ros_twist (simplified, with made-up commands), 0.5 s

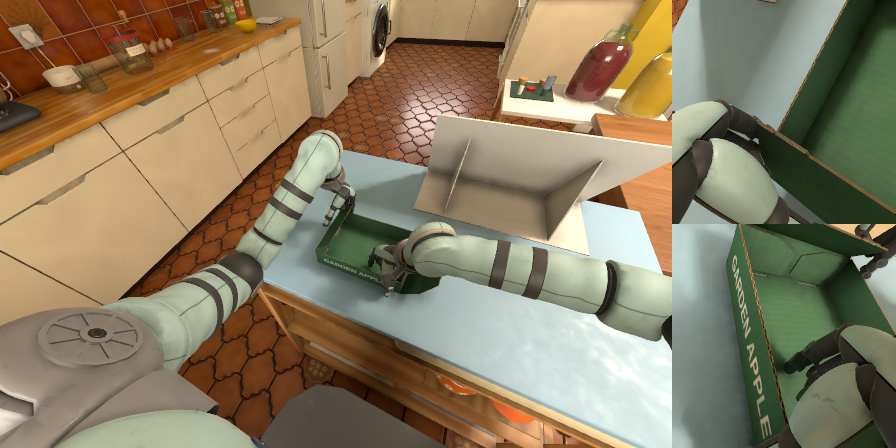R 427 103 18, -23 6 -97, 67 73 -12, 52, tips 18 -6 103, 13 82 106, 5 37 63. L 521 247 65, -36 11 -93, -88 27 38, 61, tips 13 11 103, 13 -89 104, 5 -37 62. Base. Camera 141 37 544, 56 33 -76, 44 -90 -7

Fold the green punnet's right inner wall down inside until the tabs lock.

right_twist: {linear: {x: 0.000, y: 0.000, z: 0.000}, angular: {x: 0.00, y: 0.00, z: 0.01}}
right_gripper: {position: 0.048}
right_thumb: {thumb_x: 0.000, thumb_y: 0.000, thumb_z: 0.000}
right_index: {index_x: 0.002, index_y: 0.000, index_z: 0.000}
right_middle: {middle_x: 0.000, middle_y: 0.000, middle_z: 0.000}
left_twist: {linear: {x: -0.004, y: -0.064, z: -0.011}, angular: {x: -0.07, y: -0.22, z: -0.09}}
left_gripper: {position: 0.060}
left_thumb: {thumb_x: 0.000, thumb_y: 0.000, thumb_z: 0.000}
left_index: {index_x: -0.002, index_y: 0.000, index_z: 0.000}
left_middle: {middle_x: 0.000, middle_y: 0.000, middle_z: 0.002}
cmd_vel: {linear: {x: 0.000, y: 0.000}, angular: {z: 0.000}}
